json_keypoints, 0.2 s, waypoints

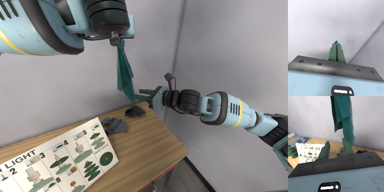R 481 -23 1211, 55 82 -15, 83 -56 -1, 40. L 546 49 1435, 97 7 -24, 7 -100 0, 3. Base. Head -6 34. Camera 113 -9 1452, 82 -8 -57, -10 -100 0
{"right": {"points": [415.4, -121.0, 1229.0, 456.5, -5.7, 1211.2, 506.4, -39.3, 1210.7]}, "left": {"points": [429.5, 40.2, 1463.1, 546.6, 37.6, 1434.7, 545.0, 60.1, 1434.8]}, "base": [0.0, 0.0, 0.000], "head": [-0.099, 0.601]}

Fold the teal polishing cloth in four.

{"right": {"points": [418.9, -118.2, 1228.6, 458.6, -2.0, 1214.0, 509.1, -34.7, 1214.6]}, "left": {"points": [429.9, 37.7, 1461.6, 547.0, 38.5, 1433.5, 545.2, 58.4, 1433.5]}, "base": [-0.1, 0.1, 0.000]}
